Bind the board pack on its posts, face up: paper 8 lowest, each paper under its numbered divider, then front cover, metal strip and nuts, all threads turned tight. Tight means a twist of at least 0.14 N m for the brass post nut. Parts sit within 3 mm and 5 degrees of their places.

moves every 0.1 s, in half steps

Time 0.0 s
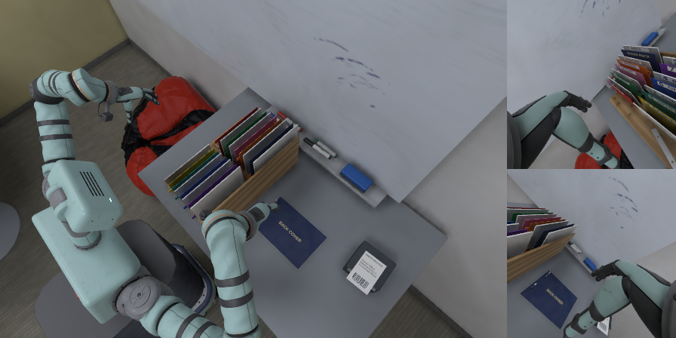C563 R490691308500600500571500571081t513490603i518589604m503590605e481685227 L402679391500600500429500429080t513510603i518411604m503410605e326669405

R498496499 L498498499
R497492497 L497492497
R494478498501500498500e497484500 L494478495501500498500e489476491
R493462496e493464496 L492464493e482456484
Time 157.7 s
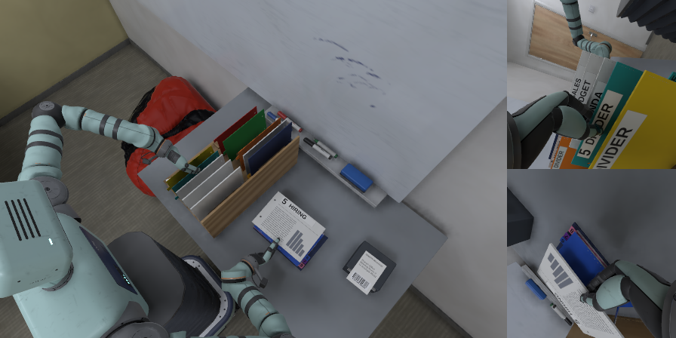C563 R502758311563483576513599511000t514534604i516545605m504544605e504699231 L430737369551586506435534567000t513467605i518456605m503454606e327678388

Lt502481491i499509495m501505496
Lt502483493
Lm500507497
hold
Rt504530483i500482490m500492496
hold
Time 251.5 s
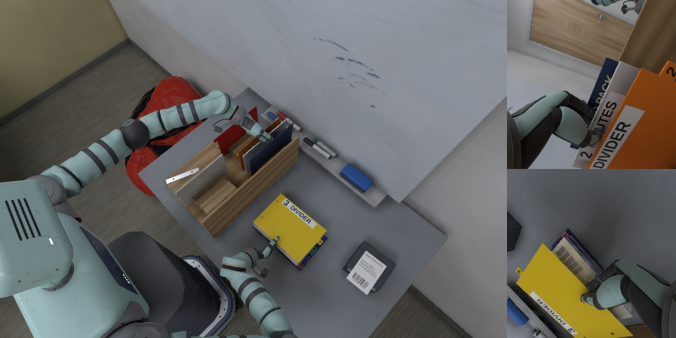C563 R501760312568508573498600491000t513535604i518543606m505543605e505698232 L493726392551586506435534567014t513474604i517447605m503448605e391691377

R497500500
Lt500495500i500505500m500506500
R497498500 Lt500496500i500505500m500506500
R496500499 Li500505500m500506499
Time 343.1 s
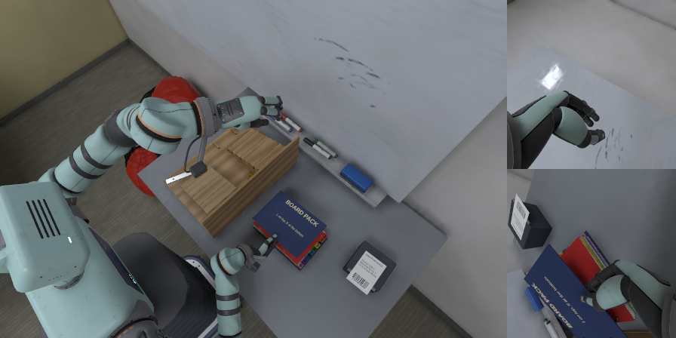C563 R500752313568501573518597482000t514534604i518544605m504543605e464748218 L500615334550578538420559487015t512475604i518447606m503447605e413642349

R502512494498498506500
R502510494
R500506497499498502500
R497502497499498502500
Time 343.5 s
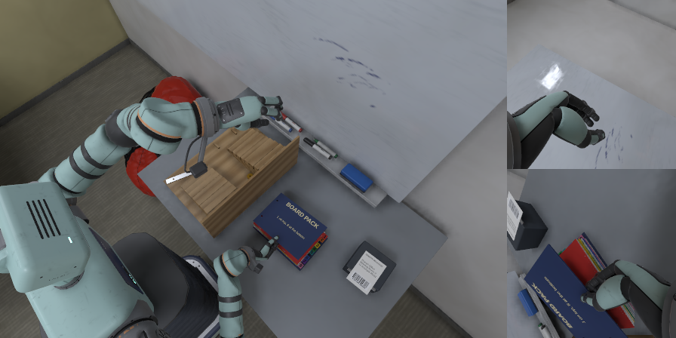C563 R501755312567504574515597481000t514534604i518544605m504543605e465748216 L500615334550578538420559487015t512475604i518447606m503447605e413642349

hold
hold
hold
R499498502
R499500502502498501500
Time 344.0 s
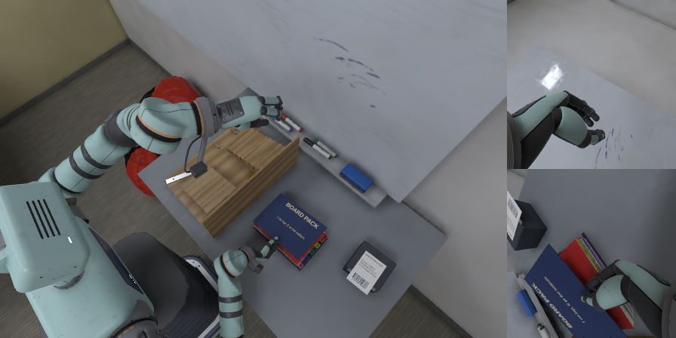C563 R501755312567505574514597481000t514534604i518544605m504543605e465747216 L500615334550578538420559487015t512475604i518447606m503447605e413642349

R497502500
R498502499
R498502499
hold
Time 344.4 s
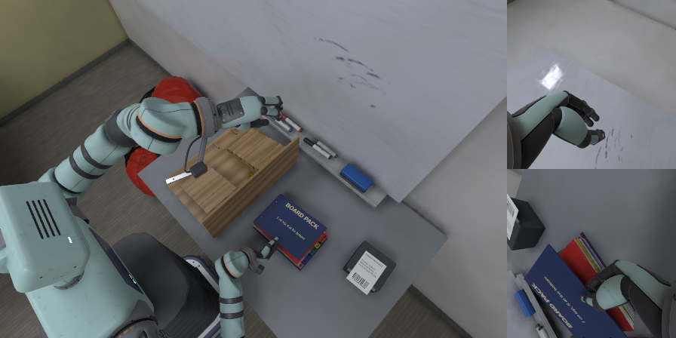C563 R501756311566505575514597481000t514534604i518544605m504543605e466747215 L500615334550578538420559487015t512475604i518447606m503447605e413642349

R497500500
R497500503
R496500502
hold
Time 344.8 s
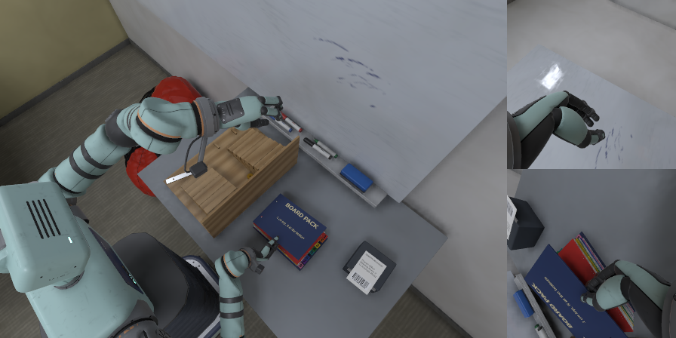C563 R501757312566505575514597481000t514534604i518544605m504543605e466747215 L500615334550578538420559487015t512475604i518447606m503447605e413642349

R496498499
R497498497
R500500497
hold
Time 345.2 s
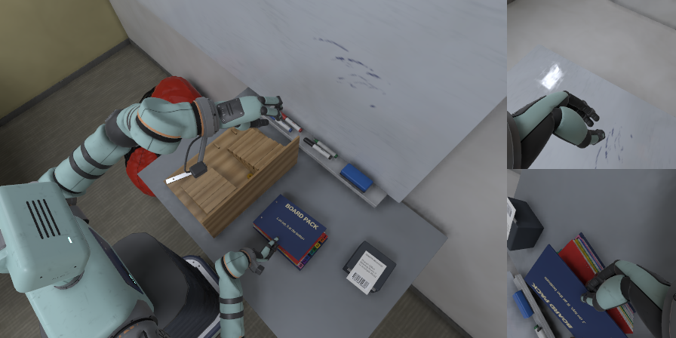C563 R501758311566505575514597481000t514534604i518544605m504543605e466747215 L500615334550578538420559487015t512475604i518447606m503447605e413642349

R499498502
R499498504
R496500502
hold
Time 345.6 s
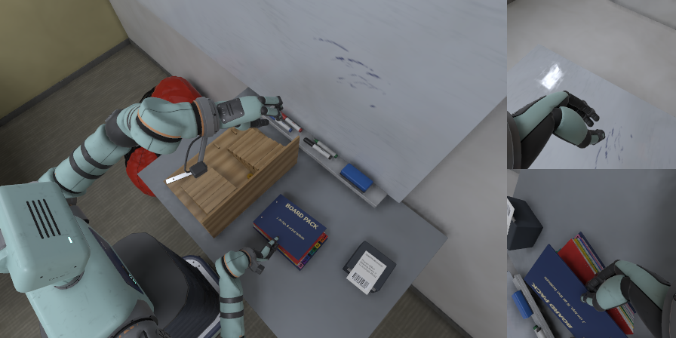C563 R501758312566505575514597481000t514534604i518544605m504543605e466747215 L500615334550578538420559487015t512475604i518447606m503447605e413642349

hold
hold
R497494497490506494500
R496494499478510492500
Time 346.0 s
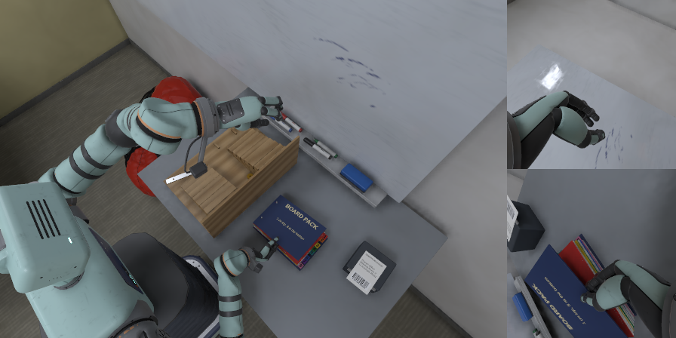C563 R501758311569507572516596476000t514534604i518544605m504543605e465748216 L500615334550578538420559487015t512475604i518447606m503447605e413642349

R496496502472512505500
R497500503467516522500
R497502503467516535500t503528484i498478488
R499500502473514540500e465510589
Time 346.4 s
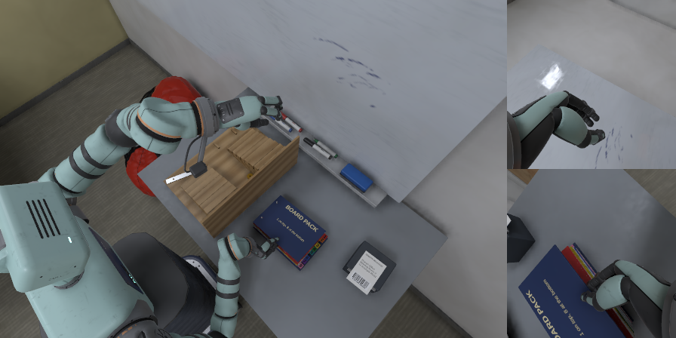C563 R501760311571537560494588453000t514535603i517545606m504543605e457752232 L500615334550578538420559487015t512475604i518447606m503447605e413642349

R500500500480514544500e481498579
R502500501487512545500t501521490i499482491m500494497e485492575
R504498501494506543500t500507498i500493498m500498499e487490563
R504494501500504537500t500499500i500501500m500500499e489490555
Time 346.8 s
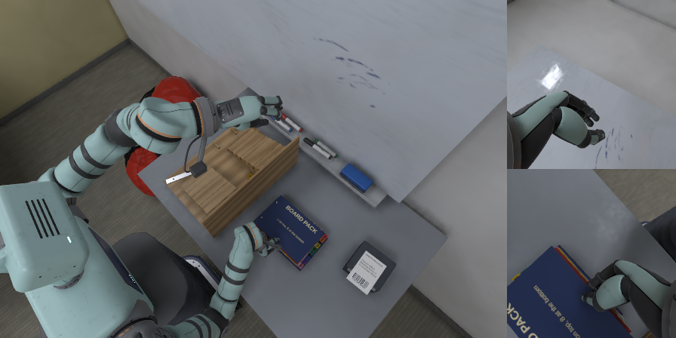C563 R501761312560560553466579448000t514535603i517546606m503545606e453751247 L500615334550578538420559487015t512475604i518447606m503447605e413642349

R503494503501502530500t501499500i500501500m501500499e493490544
R500496500502500523500t501498500i500501499m501500499e494492534
R492496493t501498500i500501499m500500499e496500507
R483498483503502500500t500494500i500505499m500505499e501508477
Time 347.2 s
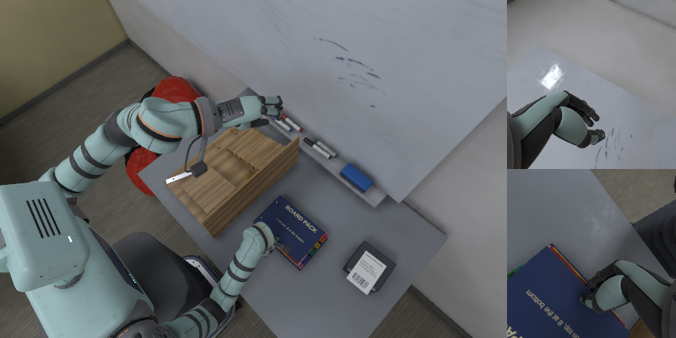C563 R501761311549569554453573450004t514531604i517549606m504547606e451750253 L500615334550578538420559487015t512475604i518447606m503447605e413642349

R477498475507502492500t499493500m500506499e514512441
R476498473512500489500t499495500i500502500e529510419
R479498476515500486500t499493501i500505500m500506500e533504414
R483498480517500483500 L498498499
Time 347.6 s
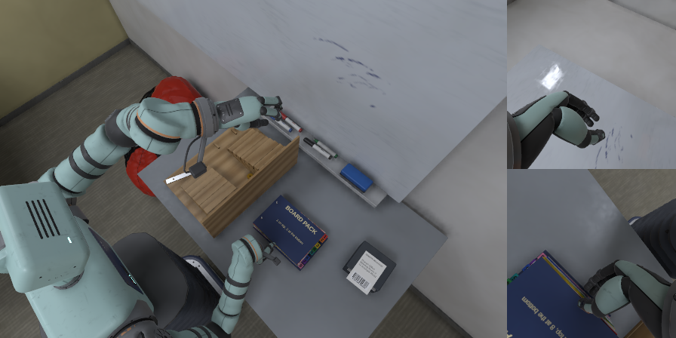C563 R497761306555560558458580456016t513525604i517553605m504554605e455753238 L499615334550578538420559487015t512475604i518447606m503447605e413642349

R483500480523498480500
R481500476525498477500t500499500
R483498477524498479500
R486496483520498483500
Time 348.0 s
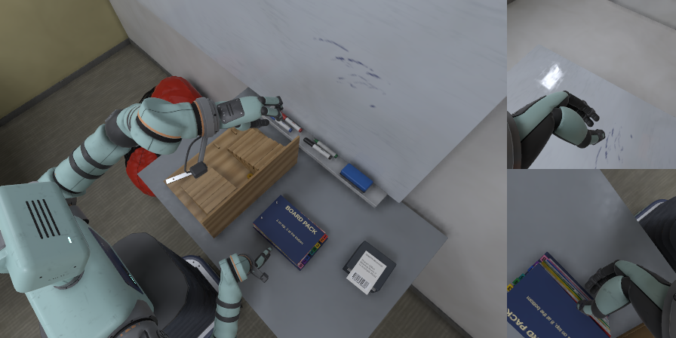C563 R493761301563538568474593473022t513522605i517557605m504557605e455752218 L500615334550578538420559487015t512475604i518447606m503447605e413642349

R489496491511500491500
hold
hold
hold
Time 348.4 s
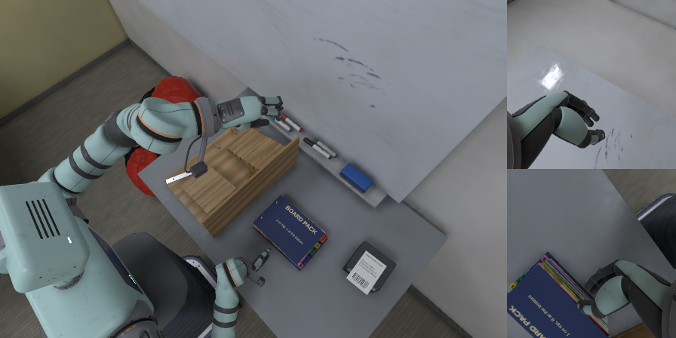C563 R493760301564534569476594475022t513522604i517557605m504557605e455751214 L500615334550578538420559487015t512475604i518447606m503447605e413642349

R499492513497500503500
R502486525492500506500
R507482541487500512500
R508478555483500517500
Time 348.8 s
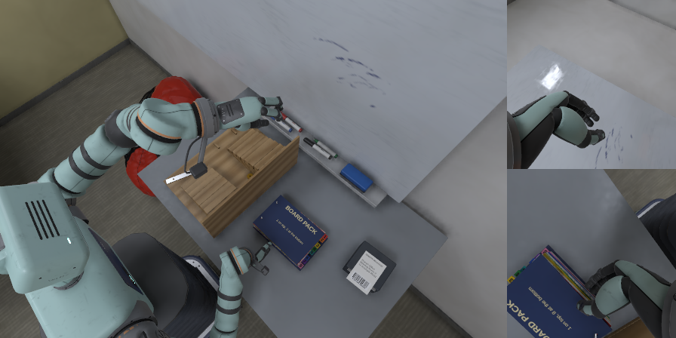C563 R494758307561544566470590469022t513522604i517557605m504557605e456752224 L500615334550578538420559487015t512475604i518447606m503447605e413642349

R508474560481500515500e519492612
R508474560481500515500e536478601
R507476559483500517500e550466586
R508480558483500517500e559458573
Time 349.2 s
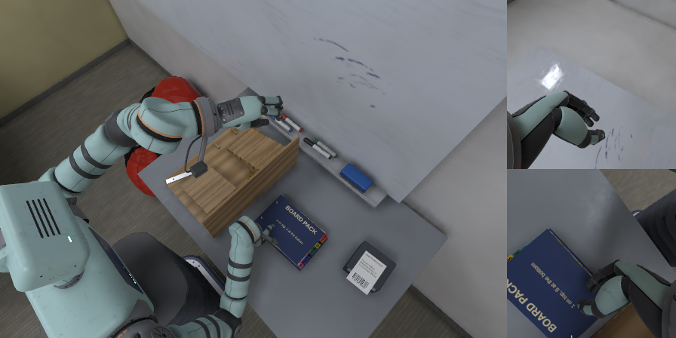C563 R496754321554560559459580457022t513522604i517557605m504557605e463748247 L500615334550578538420559487015t512475604i518447606m503447605e413642349

R508490555483500514500e558454561
R508498552484498515500e553452552
R508502549485498514500e546450548
R506504545487500512500e536452544
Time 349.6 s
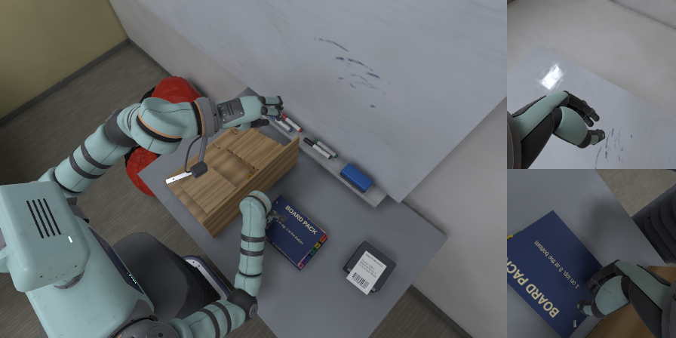C563 R498755331548571551452570448022t513522604i517557605m504557605e475737259 L500615334550578538420559487015t512475604i518447606m503447605e413642349

R501508533491500511500e521466534
R500510518493500508500e511480521
R499508507e506490508
R499506502e506496500
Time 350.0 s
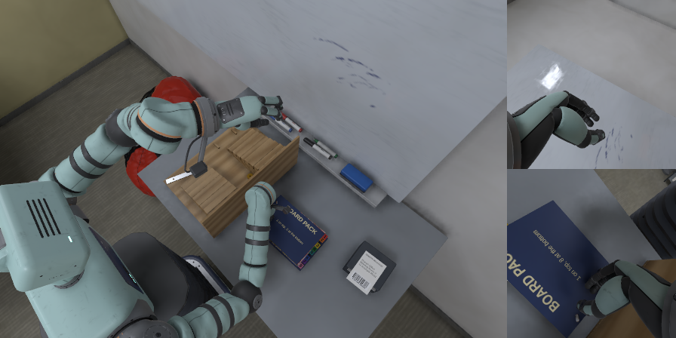C563 R499758336544577547448564444022t513522604i517557605m504557605e478732264 L500615334550578538420559487015t512475604i518447606m503447605e413642349

R498504499
R498502499
R498500499m500501501
hold
hold
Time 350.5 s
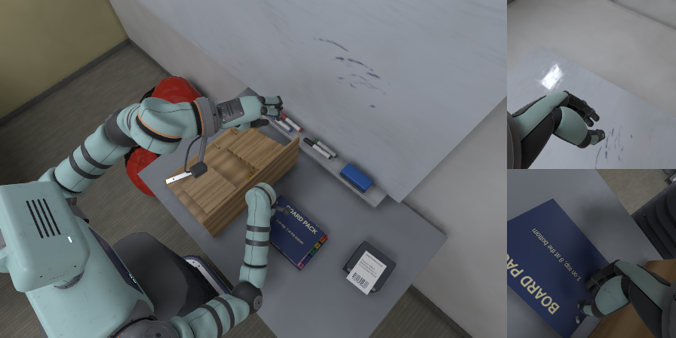C563 R499759336544577547448564444022t513522604i517557605m504556605e479732264 L500615334550578538420559487015t512475604i518447606m503447605e413642349

R500496497
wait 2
Rm500501500
R497498500
R496498499
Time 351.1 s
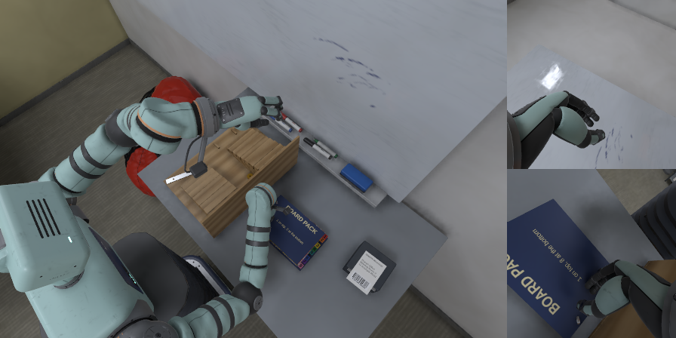C563 R499759336544577547448564444022t513522604i517557605m504556605e479732263 L500615334550578538420559487015t512475604i518447606m503447605e413642349

R496494499m499502500
R497484500
R497474497501500498500e520484499
R495472488504500495500m500499500e530484481
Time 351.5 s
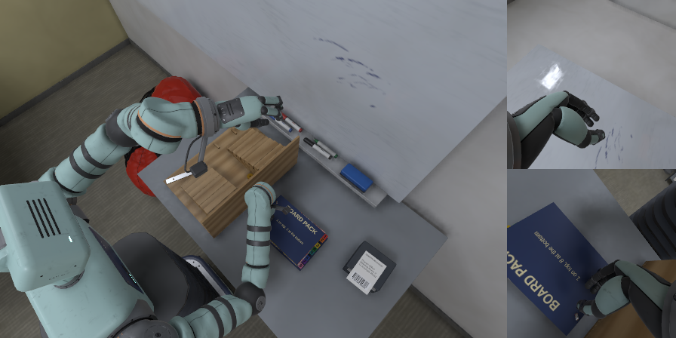C563 R499756336544576548448565445023t513522604i517557605m503558605e481731263 L500615334550578538420559487015t512475604i518447606m503447605e413642349

R492476472508500494500e533490462
R490490454513500488500e523508438
R489506440517500483500
R486512434520500483500
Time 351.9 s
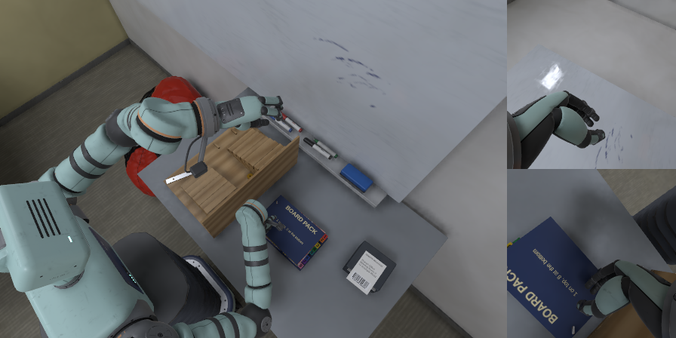C563 R497755327551567554454574451022t513522604i517557605m503556605e485733250 L500615334550578538420559487015t512475604i518447606m503447605e413642349

R484514433520500483500
R487514433519500482500
R487514433520500480500
R486516434520500480500
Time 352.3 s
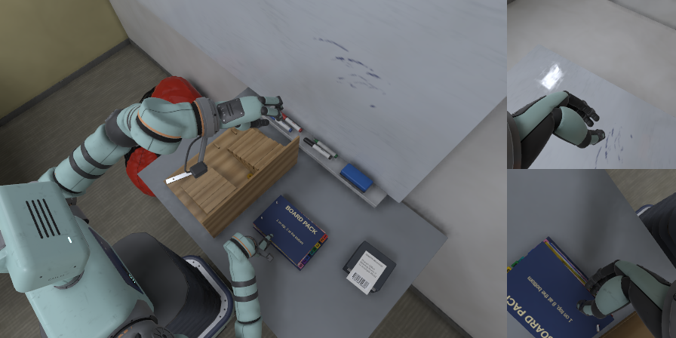C563 R495758312559550564466587464022t513522604i517557605m503556605e479741228 L500615334550578538420559487015t512475604i518447606m503447605e413642349

R487514438519500482500e468510403
R490510451515500486500
R491506465509500489500
R495502482505500494500
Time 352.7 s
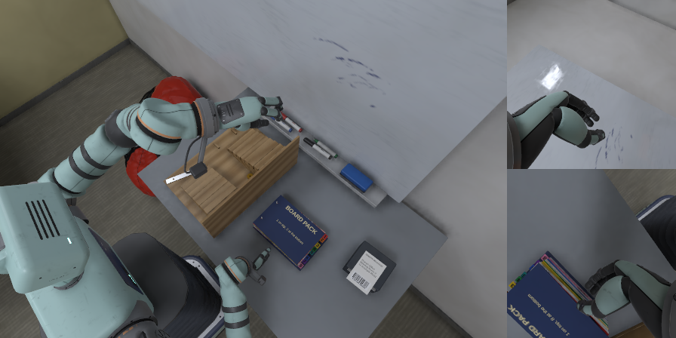C563 R493760301563535569476594475022t513522604i517557605m503556605e473741210 L500615334550578538420559487015t512475604i518447606m503447605e413642349

hold
hold
hold
hold
hold
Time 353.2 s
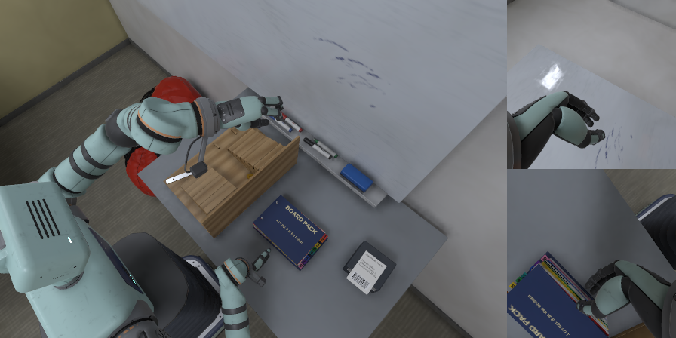C563 R493760300563534569476594475022t513522604i517557605m503556605e473741209 L500615334550578538420559487015t512475604i518447606m503447605e413642349

R498498499
hold
R498498499
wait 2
R499492513496500502500
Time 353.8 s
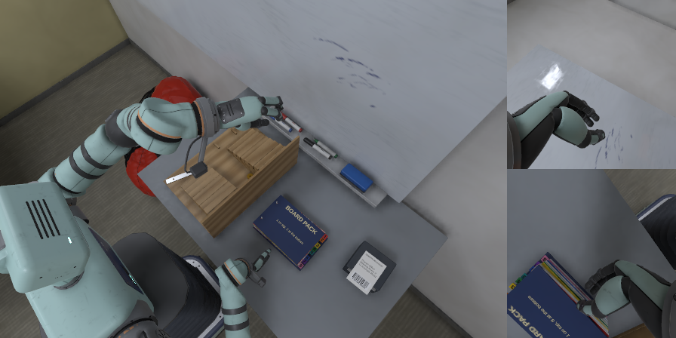C563 R493761301563535569476594475022t513522604i517557605m503556605e473741209 L500615334550578538420559487015t512475604i518447606m503447605e413642349

R500486527492500506500
R506482542487500512500
R508478555484502515500
R508474560483500517500
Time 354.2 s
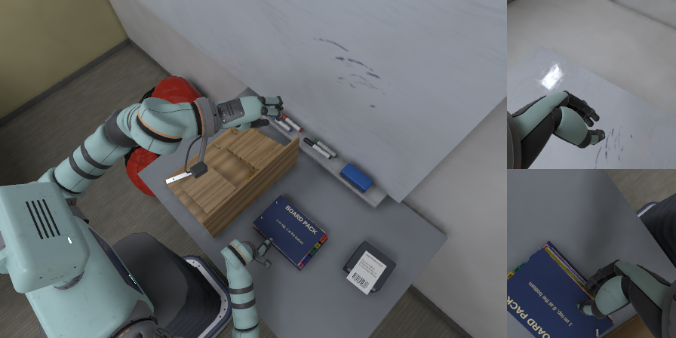C563 R494758309561546565469589467022t513522604i517557605m503556605e477742223 L500615334550578538420559487015t512475604i518447606m503447605e413642349

R507472559481500518500
R507476559481500515500e522478594
R508480558483500514500
R506490553484500515500
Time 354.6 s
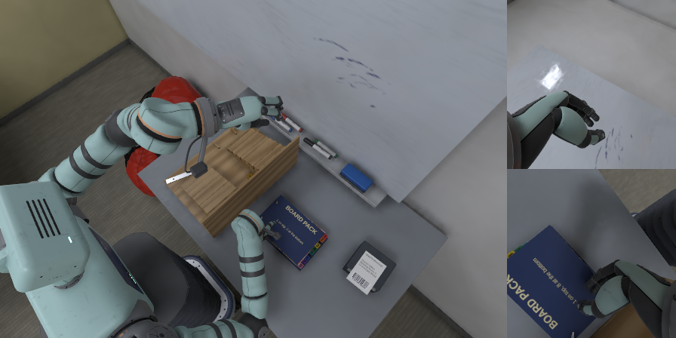C563 R497754322554562558458579455022t513522604i517557605m503556605e483737244 L500615334550578538420559487015t512475604i518447606m503447605e413642349

R505498552484500515500
R506502551484500515500
R506504548485500514500
R504508535491500511500
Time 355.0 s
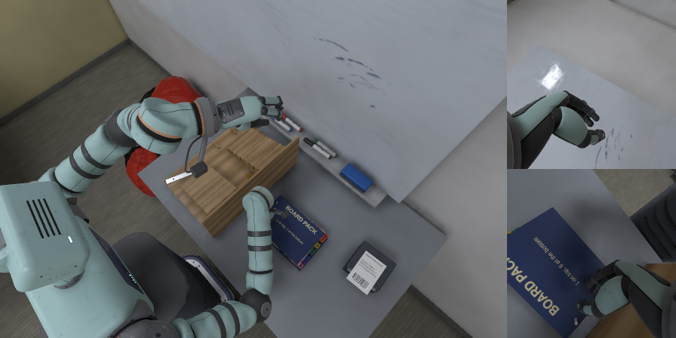C563 R499756334545575548449566445022t513522604i517557605m503556605e485729259 L500615334550578538420559487015t512475604i518447606m503447605e413642349

R500510521496500505500
R498508509499500502500
R497506500
R497506497
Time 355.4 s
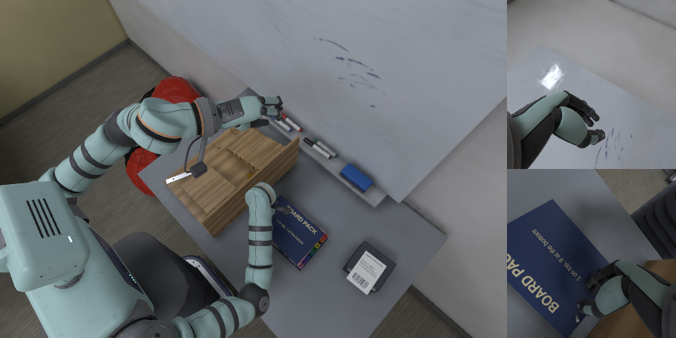C563 R499759336544577547447564444022t513522604i517557605m503556605e484729262 L500615334550578538420559487015t512475604i518447606m503447605e413642349

R498504499
R500500497
hold
Rm501502501
R501498498
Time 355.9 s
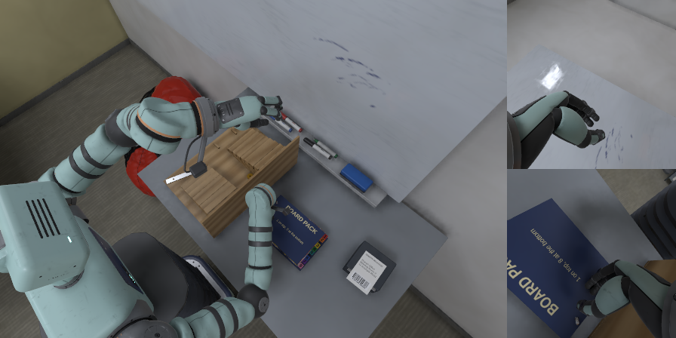C563 R499759336544577547447564444021t513522604i517557605m503555605e483729261 L500615334550578538420559487015t512475604i518447606m503447605e413642349

Rm501503501
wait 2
R500498500m500504501
hold
R497498500
Rm500504501e492506503
R497498497
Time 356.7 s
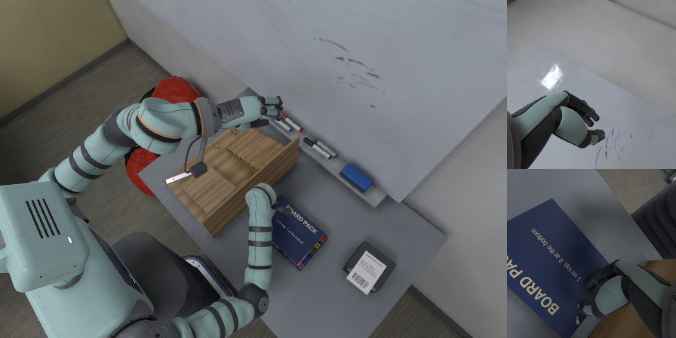C563 R499759336544577547447564444022t513522604i517557605m504556605e483729262 L500615334550578538420559487015t512475604i518447606m503447605e413642349

R498498496
hold
R501498498m500505501
R501496498
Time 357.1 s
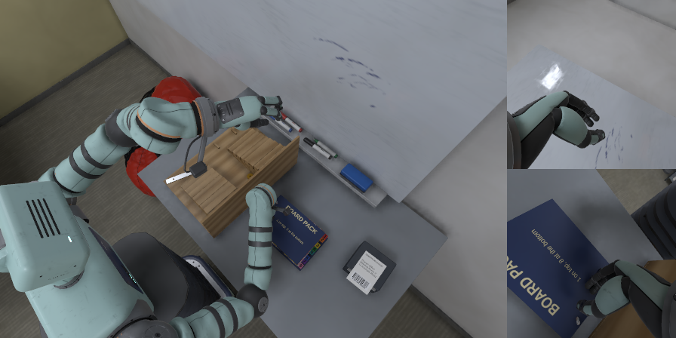C563 R499759336544577547447564444022t513522604i517557605m503556605e483730262 L500615334550578538420559487015t512475604i518447606m503447605e413642349

R500488500
R497478497
R492470488504498495500m500499500
R490472475508500491500m500497499e519498469
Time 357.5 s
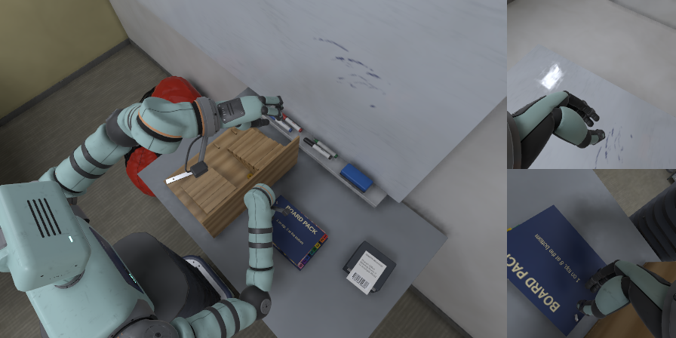C563 R498755334545575549449567445023t513522604i517557605m504559606e485729260 L500615334550578538420559487015t512475604i518447606m503447605e413642349

R489488455513500488500e518510444
R488504441517500483500
R486512434519500482500m500499500
R486516432520500483500
